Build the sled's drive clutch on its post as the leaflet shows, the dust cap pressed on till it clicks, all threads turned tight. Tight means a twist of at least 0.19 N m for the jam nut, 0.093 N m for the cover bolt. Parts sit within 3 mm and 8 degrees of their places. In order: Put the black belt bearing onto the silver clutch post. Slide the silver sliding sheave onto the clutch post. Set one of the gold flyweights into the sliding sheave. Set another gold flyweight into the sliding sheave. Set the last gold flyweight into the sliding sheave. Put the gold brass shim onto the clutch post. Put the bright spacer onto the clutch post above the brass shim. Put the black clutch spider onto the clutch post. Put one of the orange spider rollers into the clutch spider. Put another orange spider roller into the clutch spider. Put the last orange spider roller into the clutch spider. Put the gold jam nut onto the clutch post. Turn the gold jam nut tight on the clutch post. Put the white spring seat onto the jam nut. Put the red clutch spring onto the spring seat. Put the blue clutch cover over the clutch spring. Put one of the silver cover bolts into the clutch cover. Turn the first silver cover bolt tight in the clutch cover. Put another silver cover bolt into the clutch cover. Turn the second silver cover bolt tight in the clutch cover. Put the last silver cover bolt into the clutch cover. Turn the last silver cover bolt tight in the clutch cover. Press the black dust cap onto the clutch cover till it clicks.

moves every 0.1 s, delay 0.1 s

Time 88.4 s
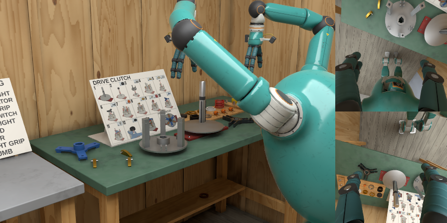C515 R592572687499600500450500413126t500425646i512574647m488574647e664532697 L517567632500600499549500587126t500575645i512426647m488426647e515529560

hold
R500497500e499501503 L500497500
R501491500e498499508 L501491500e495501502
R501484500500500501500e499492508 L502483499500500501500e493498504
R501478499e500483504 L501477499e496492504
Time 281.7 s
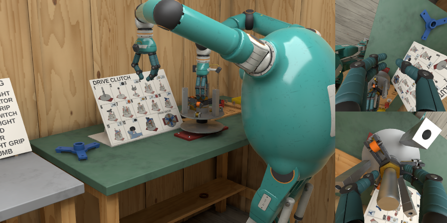C515 R539607712500600500491500400053t500464645i512534646m488535647e597528755 L480575645500600500411500546019t500519645i512483647m488483647e502514574

R500501500499446499500e500506502
R500500500500446500500
R500500500500446500500
R501501500500446500500e500506502
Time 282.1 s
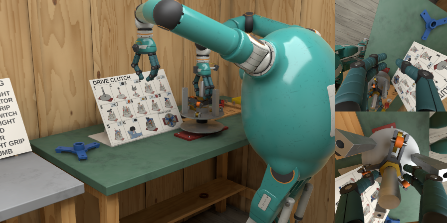C515 R539607712500600500567500426053t500464645i512534646m488535647e597532756 L480575645500600500411500546019t500519645i512483647m488483647e502514574

R500501500500446500500
R500500500500449500500
R500500500500455500500t500502500i500499500m500498500e500504500
R500501500500464500500t500505500i500496500m500495500
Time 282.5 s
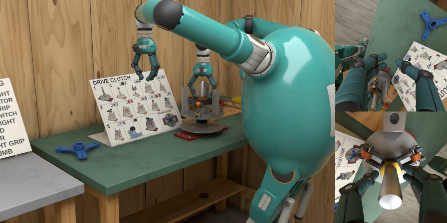C515 R540608712500600500600500492053t500464645i512534646m488534647e597534757 L480575645500600500411500546019t500519645i512483647m488483647e502514574

R500501500500473500500
R500501500500483499500t500505500i500496500m500495500
Rt500505500i500496500m500495500
Rt500505500i500496500m500495500
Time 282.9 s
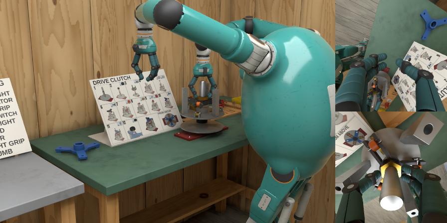C515 R539608712500600500598500520043t500470646i512530646m488529647e597535757 L480575645500600500411500546019t500519645i512483647m488483647e502514574

Ri500496500m500499500
Rt500504499i500498500m500497499
Rt500512496i500492498m500491497
Rt500521493i500485496m500483495
Rt500525491i500481495m500480494
hold
R500500500500503500500t500524491i500481495m500480494
R500501500500508500500
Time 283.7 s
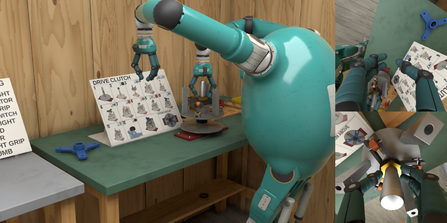C515 R539608712500600500598500519037t500473645i512528646m488528646e597535757 L480575645500600500411500546019t500519645i512483647m488483647e502514574

R500501500500508500500
hold
hold
R500501500500504500500
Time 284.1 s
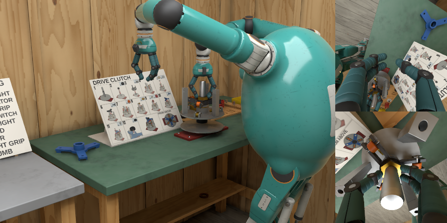C515 R539608712500600500599500511037t500473645i512528646m488527646e597535757 L480575645500600500411500546019t500519645i512483647m488483647e502514574

R500501500500511500500t500521493i500484496m500482496
R500501500500523501500t500519494i500485496m500484496e500495499
R500501500500536501500t500518495i500486497m500485497
R501501500500546500500t500517495i500487497m500486497
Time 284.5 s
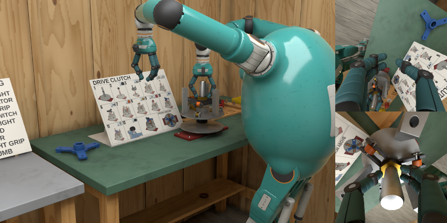C515 R539608712499600500599501485038t500473645i512528646m488527646e597533756 L480575645500600500411500546019t500519645i512483647m488483647e502514574

R501501500500552500500t500516495i500488497m500487497e499494498
R501501500500555500500i500489497m500488497
R501501500500555500500t500516495i500490497m500489497
R501501499500555500500e499493497
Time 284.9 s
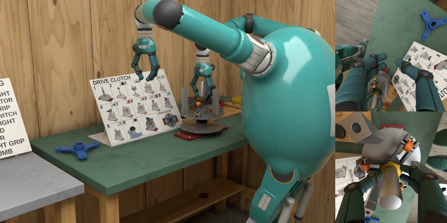C515 R539608712499600500560500420038t500472645i512527646m488527646e597531756 L480575645500600500411500546019t500519645i512483647m488483647e502514574

R501501499500555500500t500515496i500491498
R502501499500555500500m500490498
R502501498500555500500e499492497
R502501498500555500500
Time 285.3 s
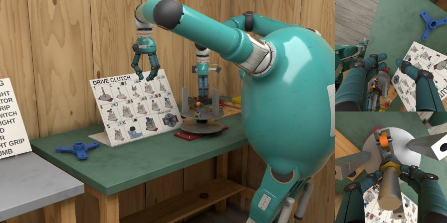C515 R539608712499600500481500402038t500471646i512527646m488527646e597528755 L480575645500600500411500546019t500519645i512483647m488483647e502514574

R502501498500554500500e499492496
R502501498499554500500
R501501497499555500500e498492496
R501501497500555500500
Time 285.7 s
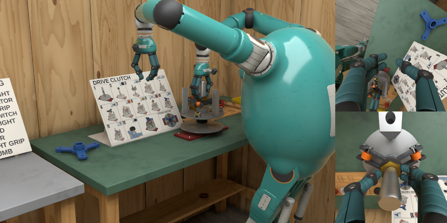C515 R539608713499600500415500447038t500472646i512527646m488527646e597524753 L480575645500600500411500546019t500519645i512483647m488483647e502514574

R501501497500555500500
R500501497500555500500e499490494
R500501497500555501500
R500501497500554501500e499490494
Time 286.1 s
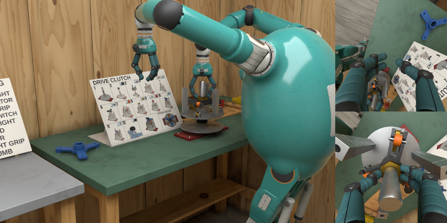C515 R539608713500600501404500527038t500472646i512527646m488527646e596520751 L480574645500600500411500546019t500519645i512483647m488483647e502514574

R499501497499554501500
R499501497500555501500e498489493
R499501498500555501500
R498501498500555501500e497488491
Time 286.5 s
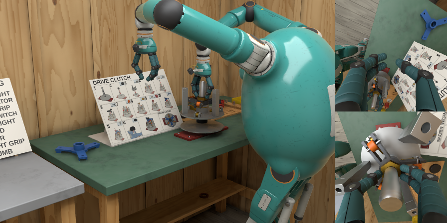C515 R540608713500600501455500589038t500472645i512527646m488528647e596516748 L480575645500600500411500546019t500519645i512483647m488483647e502514574

R498501499500554501500
R498501499500549501500t500514496
R498501500500543500500t500510497i500493498m500492498e497490490
R498501500500534500500t500503499i500498499m500497499
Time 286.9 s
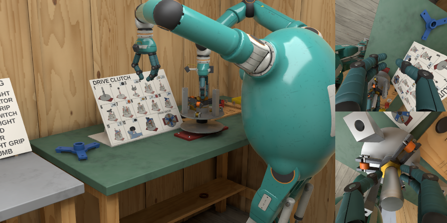C515 R540608712500600500529500596038t500472645i512528646m488528647e595511745 L480575645500600500411500546019t500519645i512483647m488483647e502514574

R499501500501525501500t500499500i500501500m500501500
R499501501500513501500t500498500i500502500m500502500
R499501501500504500500t500497500i500503500m500503500
Rt500496500i500504500m500504500
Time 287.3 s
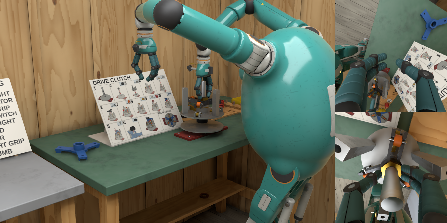C515 R539608712500600500557500582042t500470645i512529646m488530647e595510743 L480575645500600500411500546019t500519645i512483647m488483647e502514574

Rt500494500i500505500m500505500
hold
Rt500497500m500502500
R500500500500493500500
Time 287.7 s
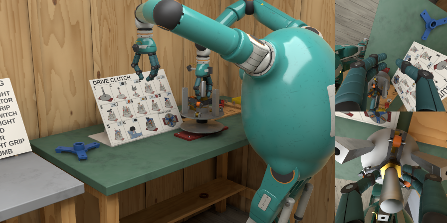C515 R539608712500600500557500582052t500465645i512534646m488534647e595510743 L480575645500600500411500546019t500519645i512483647m488483647e502514574

R500500500500483500500
R500500499500472500500
R500499499499464500500e502507506
R500499500499456500500
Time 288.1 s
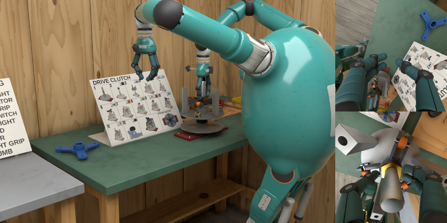C515 R539608712500600500528500596053t500464645i512534646m488535647e595512745 L480575645500600500411500546019t500519645i512483647m488483647e502514574

R499500500500449500500
R500501500500446499500e500512508
R499500500500446499500
R499500500500446500500
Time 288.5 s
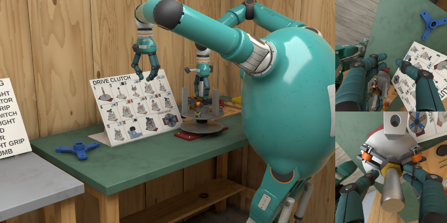C515 R539608712500600500454500589053t500464645i512534646m488535647e596517749 L480575645500600500411500546019t500519645i512483647m488483647e502514574

R500500500499446500500e502509506
R501500500499446499500
R500500499500446500500
R500501499500446500500e500509505
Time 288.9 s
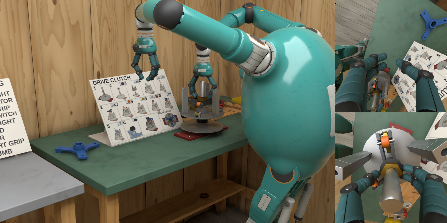C515 R539608712500600500404500526053t500464645i512534646m488535647e597522752 L480574645500600500411500546019t500519645i512483647m488483647e502514574

R500500499500446500500
R500500500500445499500
R499500500500445499500e501508503
R500501500500446500500
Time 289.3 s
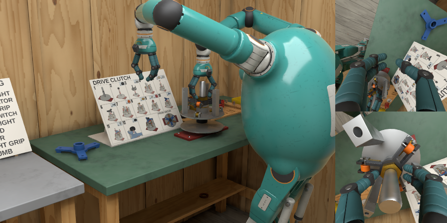C515 R539608712500600500415500447053t500464645i512534646m488535647e597526754 L480575645500600500411500546019t500519645i512483647m488483647e502514574

R500500499500446500500e501506502
R501501500500446499500
R500500500499446499500
R500501500499450499500e500506502
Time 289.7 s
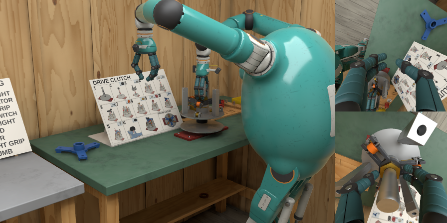C515 R539608712500600500481500402053t500464645i512534646m488535647e597530755 L480575645500600500411500546019t500519645i512483647m488483647e502514574

R499501500500456500500i500498500m500497500
R500501499500465500500i500490500m500489500
R501501499500474500500t500505499i500497500m500496499
R500500500500485500500t500502500m500499500
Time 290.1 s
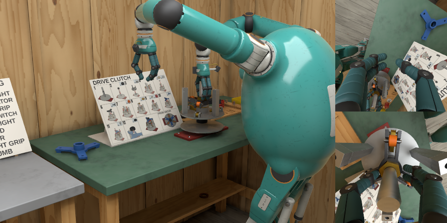C515 R539608712500600500541500409049t500464645i512530646m488530647e597532756 L480575645500600500411500546019t500519645i512483647m488483647e502514574

R500500500500494500500t500509500i500496500m500496500
R500500500t500504500
Rt500499500
R500500499500501500500t500503500i500499500m500498500
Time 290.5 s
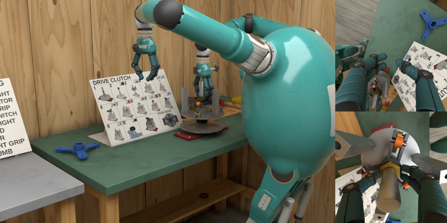C515 R539608712500600500549500413041t500468646i512527646m488527647e597532756 L480575645500600500411500546019t500519645i512483647m488483647e502514574

R500500500500508500500t500514497i500493498m500491498
R500500500500517500500t500524493i500486496m500485495e500495499
R500500500500527500500t500527491i500483495m500482494
R501500500500535500500t500526491i500482495m500480494
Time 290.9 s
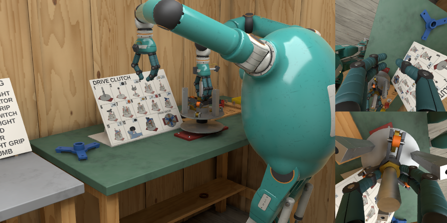C515 R539608712500600500533500406038t500470645i512525646m488526647e597530755 L480575645500600500411500546019t500519645i512483647m488483647e502514574

R501500499500543500500m500480494
R501500499500549500500e499492497
R501500499500552500500
R501500499500553500500
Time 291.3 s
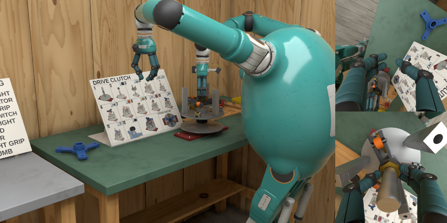C515 R539608712500600500467500406038t500470645i512525646m488525647e597528754 L480575645500600500411500546019t500519645i512483647m488483647e502514574

R502500499500553500500e500492497
R502501498500553500500
R502501498500553500500
R502501498500552500500e499491496
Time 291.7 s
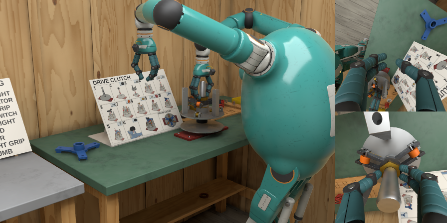C515 R539608713500600500409500458038t500471645i512525646m488526647e597525753 L480575645500600500411500546019t500519645i512483647m488483647e502514574

R502500497500543500500
R501500497500530500500
R501500497500520500500
R501500496500515501500
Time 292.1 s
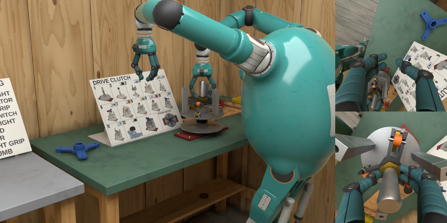C515 R539608713500600500401500514038t500471645i512525646m488526647e596522752 L480575645500600500411500546019t500519645i512483647m488483647e502514574

R501501496499512500500
R501501497499511500500
R500500496500511500500
R500500496500511500500t500524492m500480493e499495496
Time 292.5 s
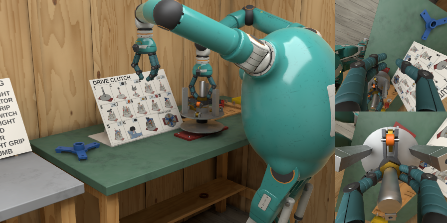C515 R539608713500600500405500533038t500471645i512525646m488526647e596522752 L480575645500600500411500546019t500519645i512483647m488483647e502514574

R500501497499511500500
R500500497499511500500
R500501497500509500500
R500501497500506500500
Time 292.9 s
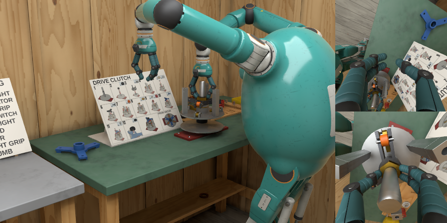C515 R539608713500600500412500547037t500471645i512525646m488526647e596521751 L480575645500600500411500546019t500519645i512483647m488483647e502514574

R500501497500504500500t500522492
R500500499500499500500
hold
hold
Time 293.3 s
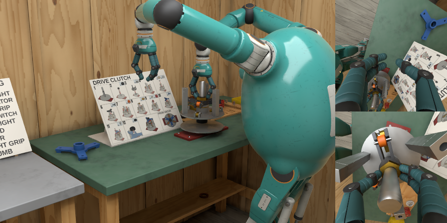C515 R539608713500600500413500549037t500472645i512525646m488526647e596521751 L480575645500600500411500546019t500519645i512483647m488483647e502514574

R500500499
hold
R500500499500501500500
R500500499500506500500
R500501499500510500500t500520494m500482494
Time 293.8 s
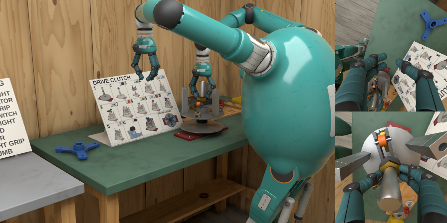C515 R539607713500600501415500553027t500477643i512521645m488522645e597520751 L480574645500600500411500546019t500519645i512483647m488483647e502513574

R501504499500507500500t500517495m500485496
Rt500513496i500490497m500488497
Rt500511497i500492498m500490497
Rt500508498i500493498m500491498
Rt500506499i500495499m500492499
R500502499t500501500i500500499m500498499
R500501499500500500500t500492502i500509501m500507501
Rt500486501i500514501m500513500
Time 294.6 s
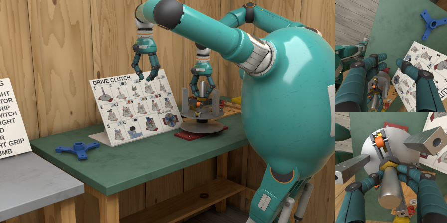C515 R539607713500600501418499558027t500478644i512521645m488522646e597520751 L480575645500600500411500546019t500519645i512483647m488483647e502514574

R500501500t500485502m500514501
Rt500487501m500509500
Rt500495500i500504500
R500500500500498500500t500501500i500501500m500499500
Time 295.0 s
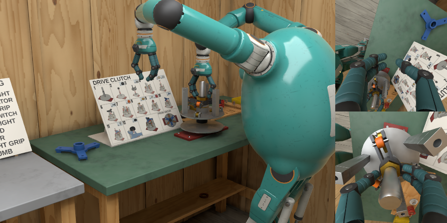C515 R539607713500600501418499558055t500462646i512534646m488535647e597520751 L480575645500600500411500546019t500519645i512483647m488483647e502514574

R500500500500490500500m500499500
R499500499500480500500
R499500499499470500500e500505502
R499501499499461500500
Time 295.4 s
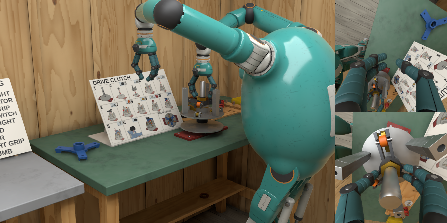C515 R539607713499600501408499539053t500464645i512535646m488535647e597521752 L480575645500600500411500546019t500519645i512483647m488483647e502514574

R500502499500454499500
R501503498500449499500e499509503 L500501500
R500502498500446499500
R500501499500446500500
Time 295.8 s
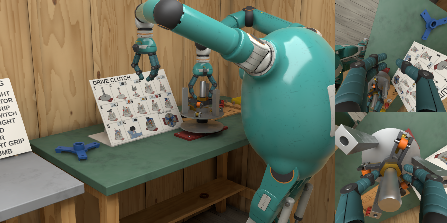C515 R539608712500600500405500469053t500464646i512535646m488535647e597525753 L480575645500600500411500546019t500519645i512483647m488483647e502514574

R500501500499446500500e501507503
R500501500500447499500
R500501500500452499500
R500502499499459500500t500505500i500495500m500495500
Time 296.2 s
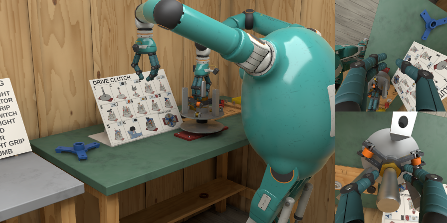C515 R539608712500600500457500410053t500464646i512535646m488535647e597529754 L480575645500600500411500546019t500519645i512483647m488483647e502513574

R500501500500468500500t500501500i500493500m500493500
R501500500500477500500t500507498i500495499m500495499e500500500
R500500500500488500500t500517496i500488498m500488498
Rt500526492i500483495m500483495
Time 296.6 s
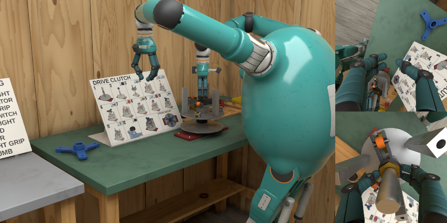C515 R539608712500600500499500400044t500468645i512529646m488529646e597530755 L480575645500600500411500546019t500519645i512483647m488483647e502513574

R500500499t500524492i500484495m500483495
Rt500525492i500483495m500482495
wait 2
R500501498499501500500
R500501498499506500500
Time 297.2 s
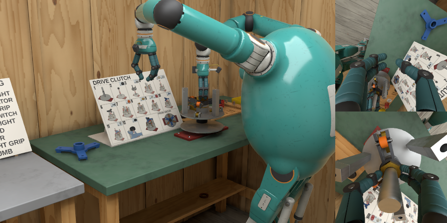C515 R539608712500600501500501400037t500472645i512526645m488526646e597530755 L480575645500600500411500546019t500519645i512483647m488483647e502513574

R500501498499509500500
R500501498500507500500
hold
Rt500517494i500489498m500487497
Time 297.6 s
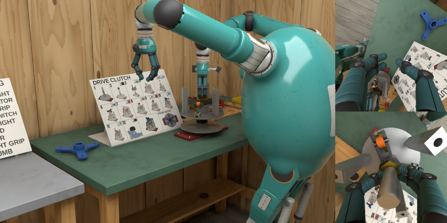C515 R539607712499600500492500400026t500478643i512521644m488522645e597529755 L480575645500600500411500546019t500519645i512483647m488483647e502513574

Rt500515496i500491499m500489498
Rt500512496i500492499m500491498
R501505499500504499500t500511497i500494499m500492498
R501505499500506499500t500508498i500496500m500495499
R501505499500505500500t500506499i500498500m500496499
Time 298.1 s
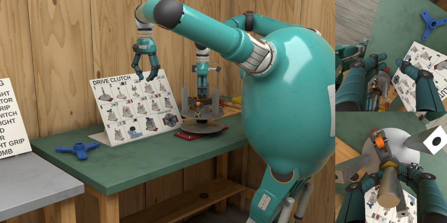C515 R539607712500600500488500401027t500477644i512521645m488522646e597529755 L480575645500600500411500546019t500519645i512483647m488483647e502513574

Rt500504499i500499500m500498499
Rt500503500i500501501m500499500
Rt500502500i500502501
R502505499t500501500i500501501m500499500
R501503499i500501500m500499500
R500501499500500500500t500499500m500501500
R500500499t500498500i500502500m500503500
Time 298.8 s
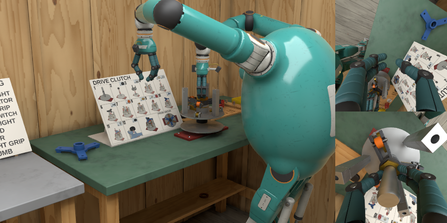C515 R539607712499600500487500401028t500477644i512521645m488522646e597529755 L480575645500600500411500546019t500519645i512483647m488483647e502514574

Rt500496500i500504500m500504500
Rt500495500i500506500m500505500
Rt500488501i500511501m500510501
Rt500487501i500510502m500509501
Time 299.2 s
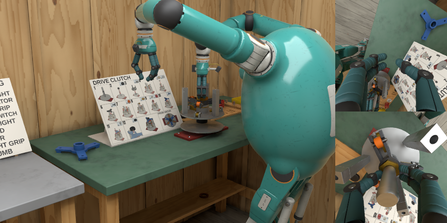C515 R539607712499600500487500401039t500471645i512527645m488528646e597529755 L480575645500600500411500546019t500519645i512483647m488483647e502513574

Rt500492501m500508501
Ri500504500m500504500
R500501500500496500500t500502500i500501500m500501500
R500501500500487500500t500502500
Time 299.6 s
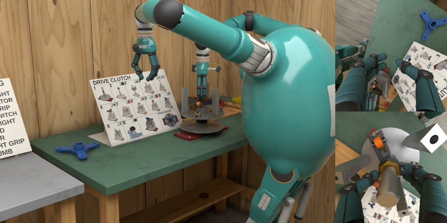C515 R539607712499600500489500401054t500463645i512534646m488535647e597529755 L480575645500600500411500546019t500519645i512483647m488483647e502513574

R501500500500477500500
R501501500500467499500e500502501
R501502500500458499500
R501502500500451499500
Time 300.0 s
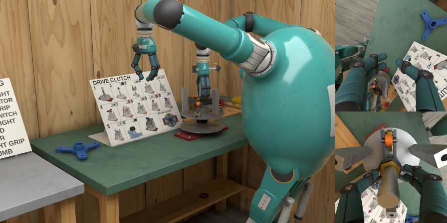C515 R539607712499600500537500407053t500464645i512534647m488535647e597531755 L480575645500600500411500546019t500519645i512483647m488483647e502514574

R501502500500447499500e501506502
R500502500499446499500
R500501501500446500500
R501501501500445500500e501505502
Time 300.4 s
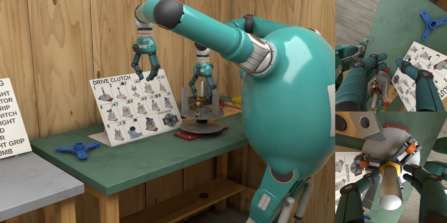C515 R539608712500600500593500463053t500464645i512534647m488535647e597534756 L480575645500600500411500546019t500519645i512483647m488483647e502513574

R500501500500448500500
R500501500500453500500
R500501500500461499500t500508500i500492500m500492500e500503501
R500501500500470499500t500502500i500498500m500498500
